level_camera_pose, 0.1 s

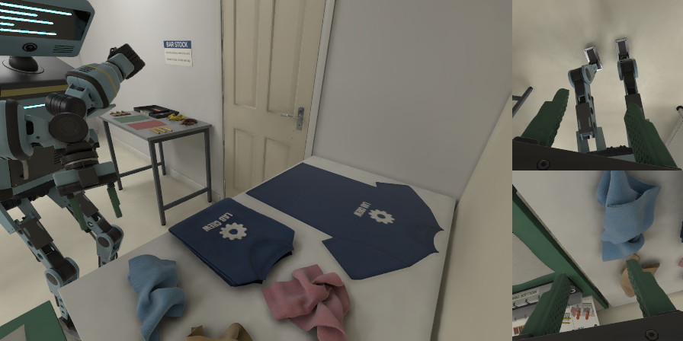R -341 351 451, 34 87 -37, 75 -1 67, 59. L -561 356 729, -14 98 17, -74 1 -67, 59. Base. Camera 1353, 2 43 90, 100 -4 0
R415588363534587463575499567059 L360589432486598517426501433059 B500500500

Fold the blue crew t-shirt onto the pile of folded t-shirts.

B501501500
